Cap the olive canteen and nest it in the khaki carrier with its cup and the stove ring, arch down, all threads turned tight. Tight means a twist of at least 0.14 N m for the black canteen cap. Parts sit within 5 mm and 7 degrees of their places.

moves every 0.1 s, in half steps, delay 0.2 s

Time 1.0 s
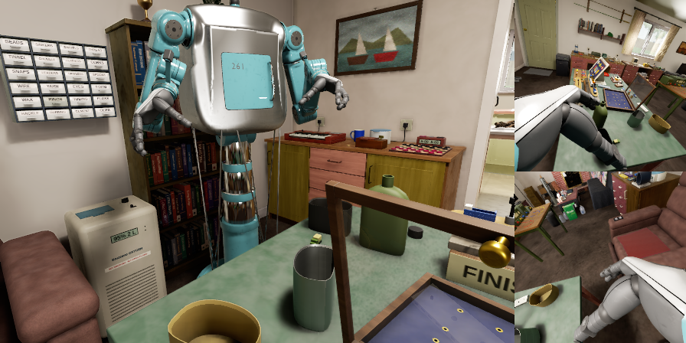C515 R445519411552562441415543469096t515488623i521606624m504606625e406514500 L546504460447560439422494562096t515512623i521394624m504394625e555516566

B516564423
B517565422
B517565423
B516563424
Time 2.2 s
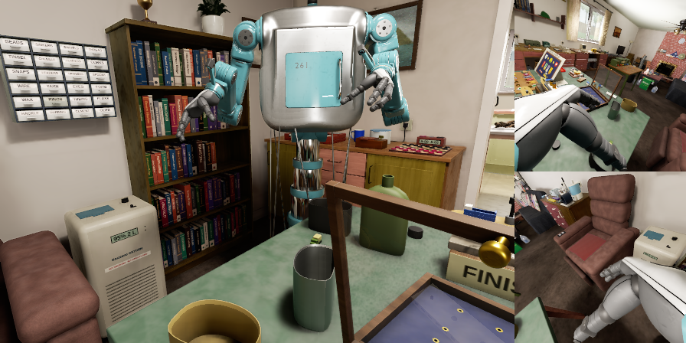C515 R454519454510562422412542522096t515488623i521606624m504606625e469514550 L565504439422559479470494595096t515512623i521394624m504394625e630516523

hold
hold
hold
hold
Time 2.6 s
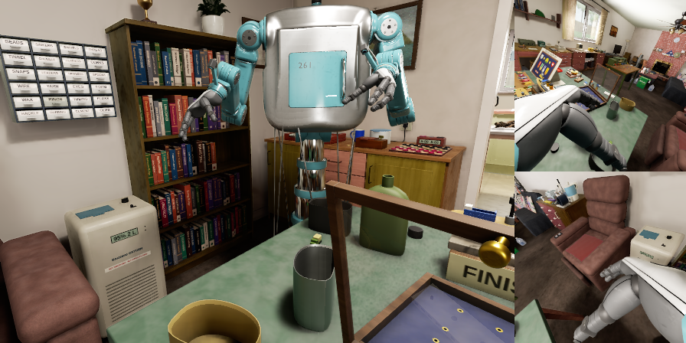C515 R453519455510562422412543523096t515488623i521606624m504606625e471514551 L565504439422560480471494595096t515512623i521394624m504394625e632516521

L513520490503500491500t500498501i500502501m500502500
L523542480505500481500t500493501i500507501m500508500
L536562470508498472500t500489501i500511501m500512500
L541572467511498466500t500488500i500513500m500512500
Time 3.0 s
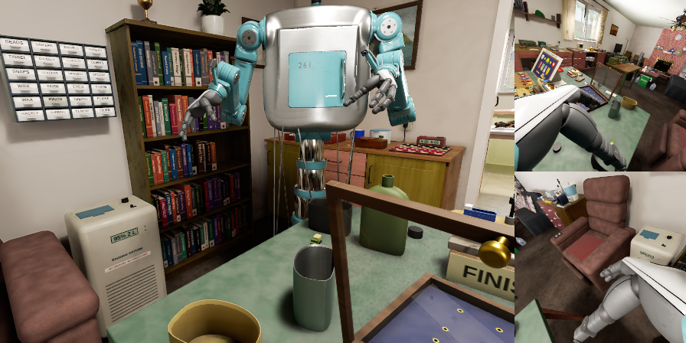C515 R454519455510562422412543523096t515488623i521606624m504606625e471514551 L567508437426565481470495595096t515509624i521398625m504397625e633515520

L545578465510498464500t500488500i500511500m500512500
L545580463510498464500t500488500i500511500m500512500
L545580463510498464500t500487500i500512500m500512500
L545578463510498462500t500495500i500502500m500501500
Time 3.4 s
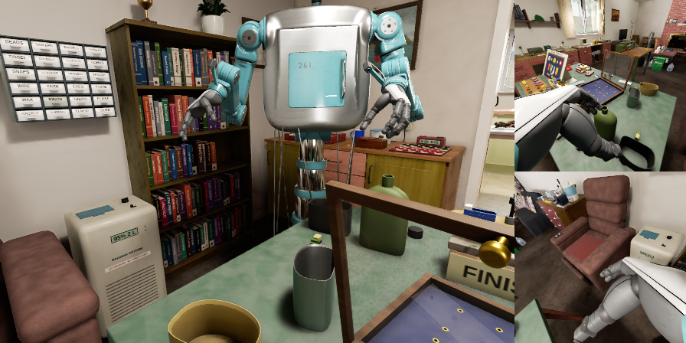C515 R454519455510562422412542523096t515488623i521606624m504606625e471514551 L578527429447584486468495594062t515492624i521415626m504415625e636514515

L543580463510498462500t501483498i500509499m500504499
L543580463510498464500t500498500i500503500m500504500e498492462
L543580463510498464500t500494500i500506500m500504500
L545580463510498464500t501483497i500514498m500509499
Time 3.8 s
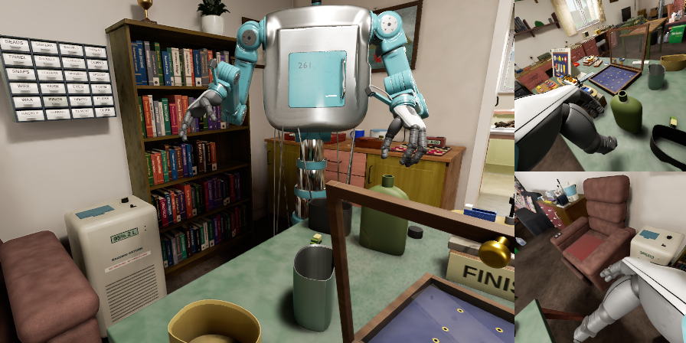C515 R454519455510562422412542523096t515488623i521606624m504606625e471514551 L588544421471596493465497594044t516481624i521423625m504421625e636512508

L541584463508500464500t499503500i500499500m500501500
L537586466507500467500
L526580476506498477500
L516566487504498485500
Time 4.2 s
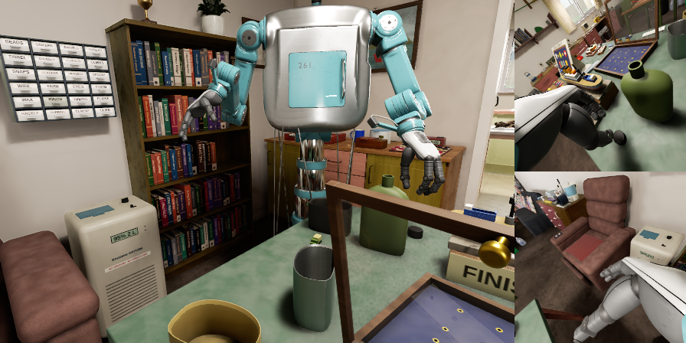C515 R454519455510562422412542523096t515488623i521606624m504606625e471514551 L597560415493600498465499594040t515479624i521425625m504423625e632511500

L507540495
hold
hold
hold
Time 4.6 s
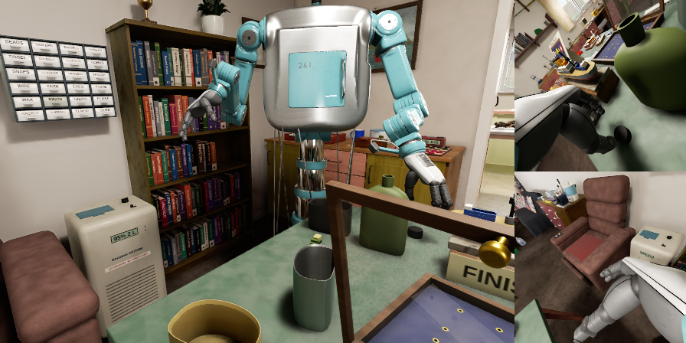C515 R454519455510562422412542523096t515488623i521606624m504606625e471514551 L599569413500600500464500593047t514484624i521422625m504422625e629512498

hold
L497518505
L493536507
L493552507
L495554505t501497500i500503500m500502500
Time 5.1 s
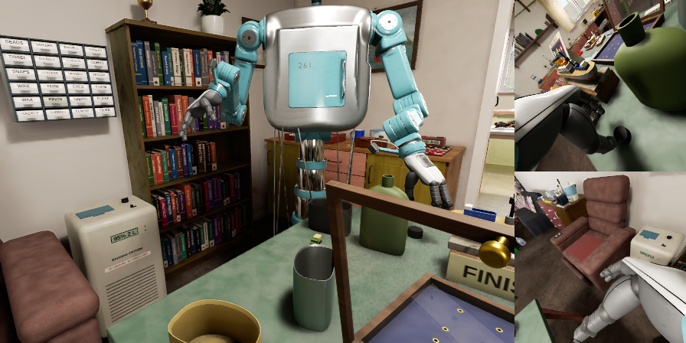C515 R454519455510562422412542523096t515488623i521606624m504606625e471514551 L599572414500600500464500593047t514484624i521422625m504422625e628512499

L497548505i500502500m500501500e489500496
L498536502t501493500i500505500m500502500
L500520500t500499500i500501500m500501500
Lt500495500i500504500m500502500
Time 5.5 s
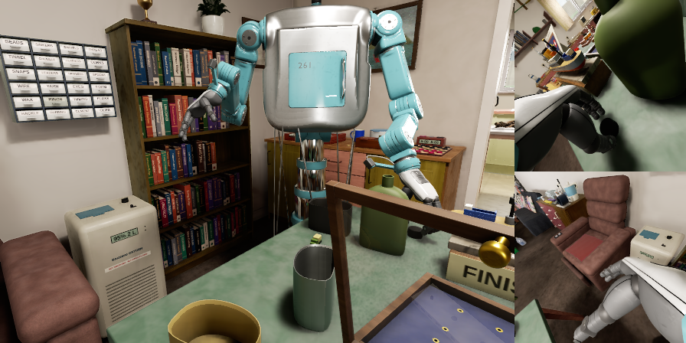C515 R454519455510562422412542523096t515488623i521606624m504606625e471514551 L598582415500600500464500593043t515482624i521425625m504423625e625512498

Lt500502500i500499500
Lt500499500i500502500m500502500
Lt500497500i500505500m500505500
Li500505500
Lt500496500i500504500m500505500
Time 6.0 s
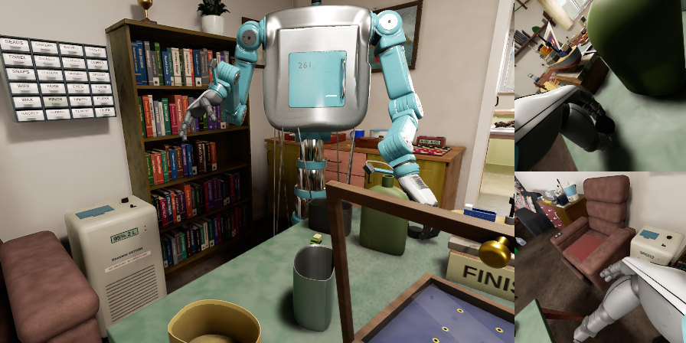C515 R454519455510562422412542523096t515488623i521606624m504606625e471514551 L598583415500600500464500593035t515478624i521429625m504427625e625512498

Lt500496500i500502500m500504500
Li500503500m500501500
Lt500494499i500506499
Lt500493498i500506498m500501499
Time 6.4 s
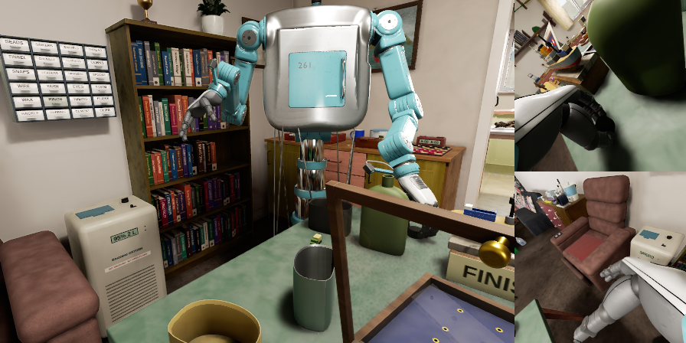C515 R454519455510562422412542523096t515488623i521606624m504606625e471514551 L598583414500600500464500593029t515475624i521432626m504432625e625512498

Lt501490498i500508498m500503499
hold
hold
R525506490503492504500t500505501i500495501m500494500 L500482500
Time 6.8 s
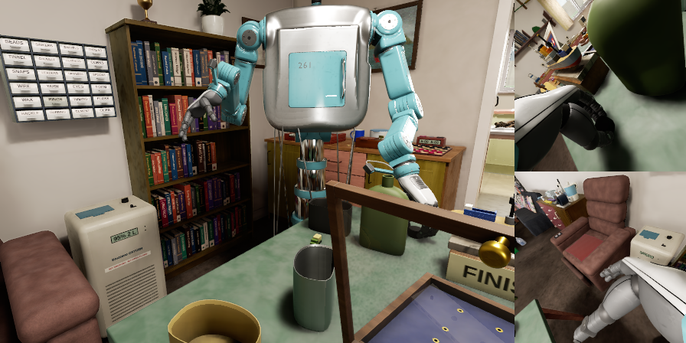C515 R454519455510562422412542523096t515488623i521606624m504606625e471514551 L598583415500600500464500593026t515474624i522433625m504432625e625512498

R553514477504482510500t500511501i500489501m500489500 L500462500498498500500
R578522465506474515500t500508501i500493501m500489500e507506479 L498446498498496500500i499508498
R591526459506468515500t500506500i500495500m500495500e505508471 L496440499496494499500t502490498
R596526456504466515500t500503500e509508466 L491430497494492499500
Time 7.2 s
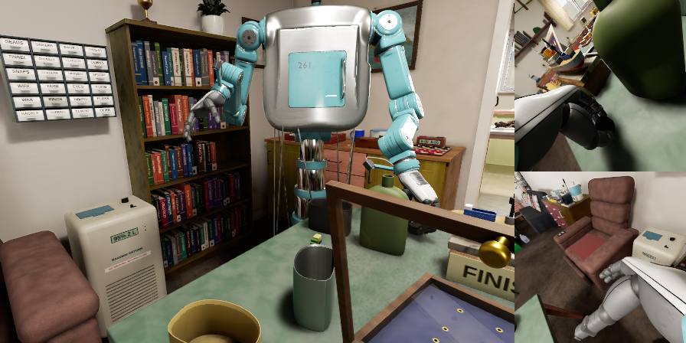C515 R461521452513564424409538516087t515496624i521597626m504598625e472514548 L598578414500600499463501593026t515474624i522433625m504432625e627512499

R598526456504466515500t500515501i500490501m500496500e513510466 L489426498492490499500t502489498i499509498m500503500
R599526458502464514500t500502500i500499500m500499500e514508463 L489420496492488499500t502488497
R596528456502464512500t500498500m500499500e514508463 L489420496490488500500t501487497i499510497m500503499
R596528456502462512500e516506461 L487420494490486500500
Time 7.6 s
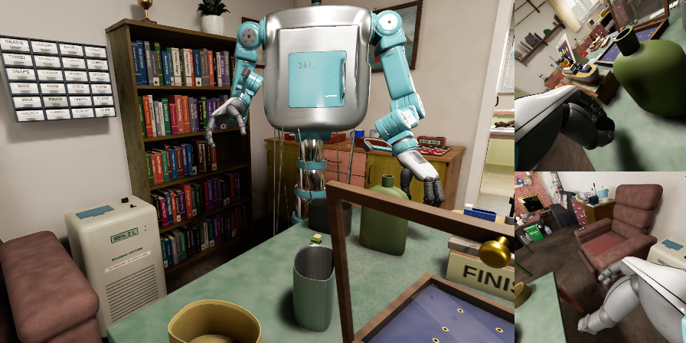C515 R484527442524569432404525491070t515506625i521590626m504593625e475516541 L596561414501600494456506590026t516474624i521433626m504433625e627513500

R596526456500462512500e516504459 L485422494490486500500
R599528458500462510500e516502459 L483422495490486500500
R597528458497464509500e513500455 L483424495490486500500
R596526456495464509500e497496442 L480424491490486500500
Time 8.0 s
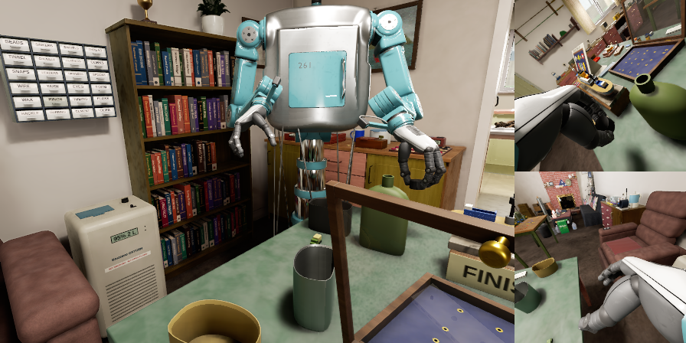C515 R505533433535572440407517466078t515501625i521593626m504593625e478517532 L593545412502599486448513584026t515474624i521434625m504433625e624512498

R596528456495462507500e497494440 L476426490489486498500
R596528456495462507500e498490436 L465432485491484495500
R596528456495462505500e503486433 L457444483493482493500
R594528457492462503500e512486437 L446462476496482490500
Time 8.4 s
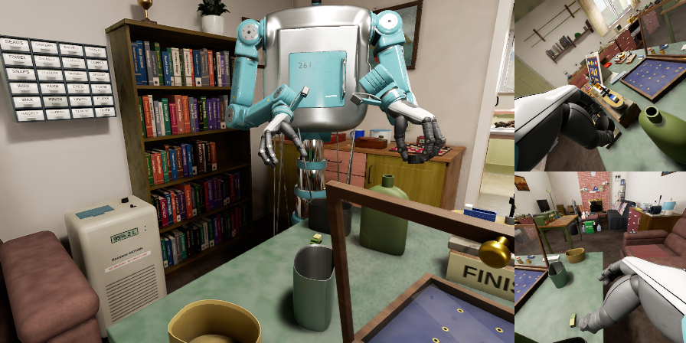C515 R523538425544573448417510445078t515501625i521593626m504593625e479516519 L589531410504598479440519578026t515474624i521434625m504433625e617511492

R594530457492464503500e526488447 L436480470498484486500
R594532457490466502500e539488449 L435498472499488484500e434462452
R592534455492470501500e545486452 L443512475500490486500e451462457
R577538461494478499500e548486460 L463526482498492490500e471470468
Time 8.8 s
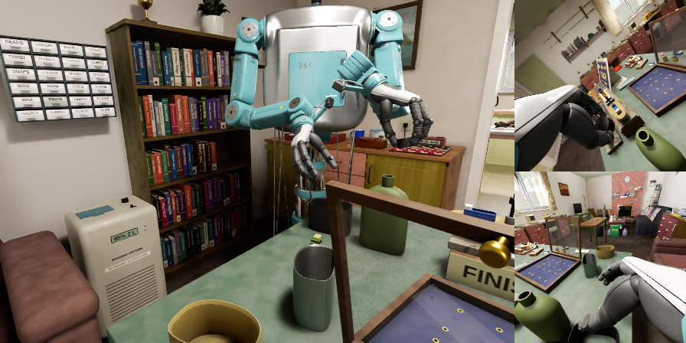C515 R544544417554572457434503425078t515501625i521593626m504593625e484513507 L577524405515596478433526570026t515474624i521434625m504433625e602505482

R556538471496488499500 L478534489499494494500e485480480
R530524483 L489526498e494492491
R511508494500498498500
hold
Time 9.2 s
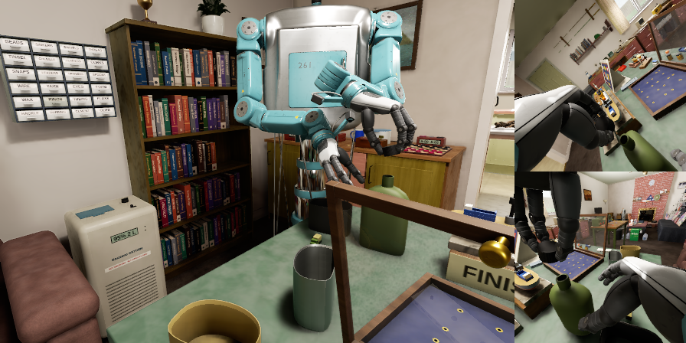C515 R559552409559571461445499416078t515501625i521593626m504593625e493511501 L571529402523595479431531566026t515474624i521434625m504433625e597500477

hold
hold
R511516492
R526532486500502500500t500501500i500498500m500497500e533486479
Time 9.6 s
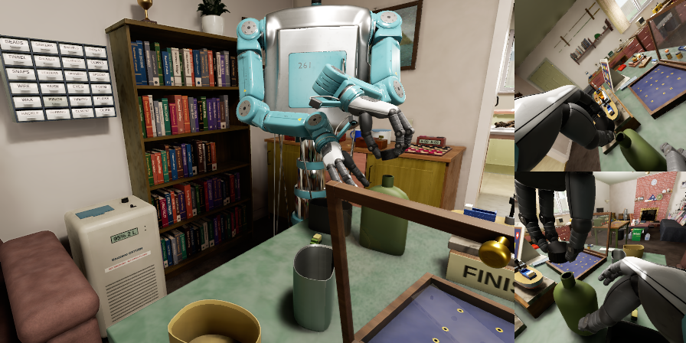C515 R559552409560570461446500416078t515501625i521593626m504593625e493511501 L570530402522595479431531566026t515474624i521434625m504433625e597500477

R537542480t500502500m500499500e543476463
R539544476t500513501i500492501m500495500e550468456
R531538479t500502500i500497500e546468460
R522526484t500501499i500498499m500495500e540472469
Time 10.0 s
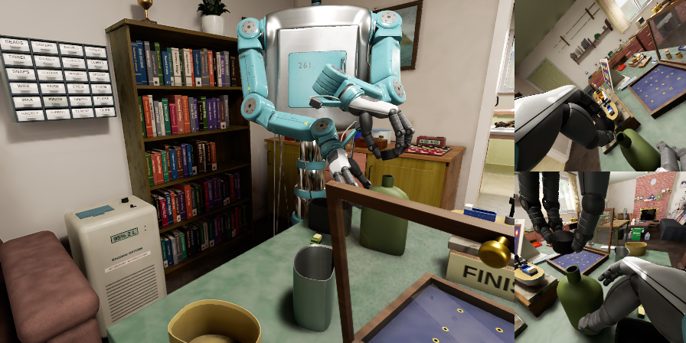C515 R566560405559570461445500416071t515504625i521590626m504591625e502507494 L570530402522595479431531566026t515474624i521434625m504433625e597500477

R511514492t500499499i500499499e523482482 L500500500
R504506497t500499500i500499500m500499500e509494493
Rt501513499i500491500m500495499
Rt500502500i500497500m500498500
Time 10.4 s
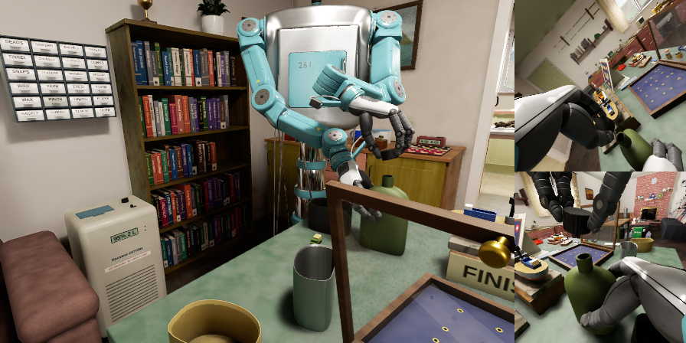C515 R569564403559570461445500416066t515506624i521587625m504587625e507503490 L570530402522595479431531566026t515474624i521434625m504433625e597500477

Rt500503500i500495500m500495500
Rt500498500i500501500m500495500
Rm500495500
Rt500508500i500495500m500498500
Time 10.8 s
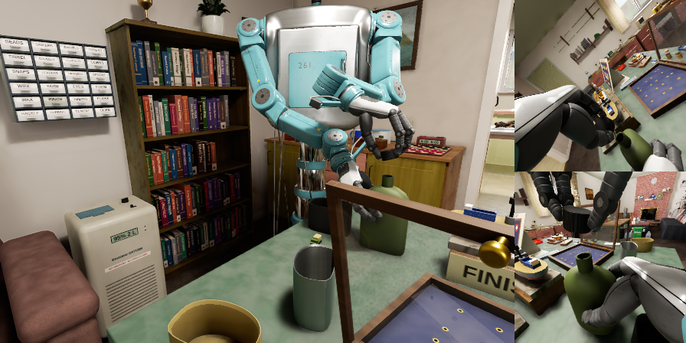C515 R569564403559570461445500416057t515510625i521583625m504582625e507503490 L570530402522595479431531566026t515474624i521434625m504433625e597500477

Rt501525496i500484498m500495499
Rt502538491i499476496m500490498
Rt503539490i499476495m500488497
Rt503540489i499473494m500484497
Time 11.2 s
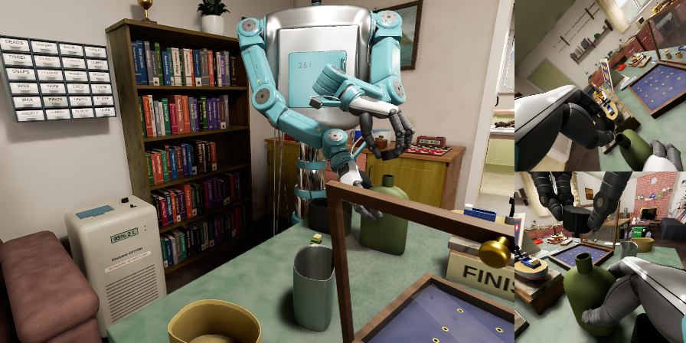C515 R569564403559570461445500416053t515513624i521581625m504581625e507503490 L570530402522595479431531566026t515474624i521434625m504433625e597500477

Rt503539489
Rt503536490i500475495m500486497
Rt503532492i500479496m501488497
Rt502527494i500482497m501490498
Rt501523496i499484498m500491498
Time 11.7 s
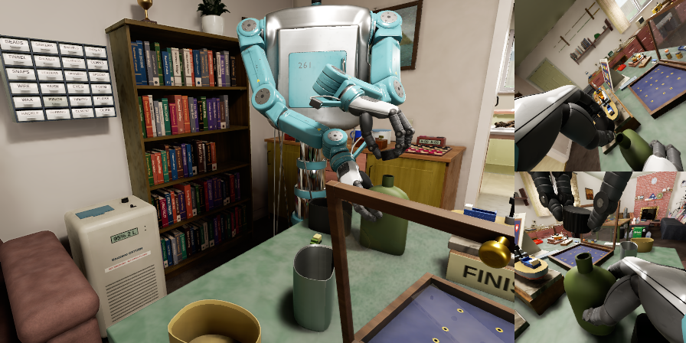C515 R569564403559571461445500416053t515513624i521580625m504580625e507503490 L570530402522595479431531566026t515474624i521434625m504433625e597500477

Rt501520497i499487498m500493498 L498508500
Rt501519497 L499524504e508500497
Ri500488499m500493499 L497538505e511498494
Rt501524496i500485498m500492499 L498540502e511496492
Rt502530494i500481497m500490498 L498532502e507494493
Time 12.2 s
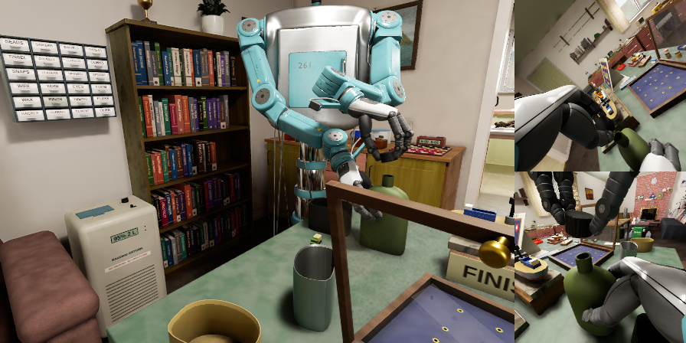C515 R569564403559570461445500416053t515512624i521580625m504580625e507503490 L570533402522595479431531566026t515474624i521434625m504433625e598500477

Rt502533493i499479496m500488497 L500522502e507496493
L504512497e507496493
L507506493503500504500e511494490
Rt503532493 L510502488509500509500e515492490
